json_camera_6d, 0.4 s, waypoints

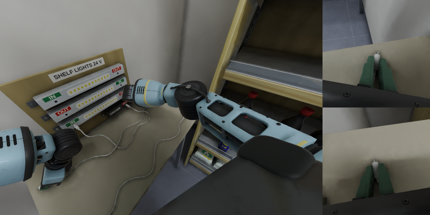R -81 -34 747, 32 15 94, 88 33 -35, 11. L -416 273 416, -58 77 26, -50 -59 64, 10. Base. Camera 500, 0 -73 -68
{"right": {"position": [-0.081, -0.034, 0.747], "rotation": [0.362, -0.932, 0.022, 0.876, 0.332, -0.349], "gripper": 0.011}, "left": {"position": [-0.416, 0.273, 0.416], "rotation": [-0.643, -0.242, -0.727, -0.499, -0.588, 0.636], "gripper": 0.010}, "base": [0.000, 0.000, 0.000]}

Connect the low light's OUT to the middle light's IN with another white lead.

{"right": {"position": [-0.085, -0.064, 0.712], "rotation": [0.305, -0.952, 0.039, 0.911, 0.279, -0.303], "gripper": 0.000}, "left": {"position": [-0.397, 0.239, 0.387], "rotation": [-0.657, -0.234, -0.717, -0.465, -0.623, 0.629], "gripper": 0.000}, "base": [0.000, 0.000, 0.000]}
